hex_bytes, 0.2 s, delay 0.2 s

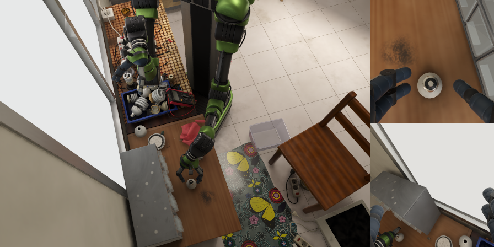R -284 942 588, -42 51 -75, -79 22 58, 126, tips 0 -75 146, 12 74 147, -12 74 147. L -50 1354 287, 2 83 -55, -100 0 -3, 55, tips 0 37 145, 12 -36 147, -12 -36 147. Camera 1443, -5 92 40, 100 6 0

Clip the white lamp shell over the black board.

8008008008008008000008008008008008008008008008007937F88AC800800800A488007DE800800822800800822800
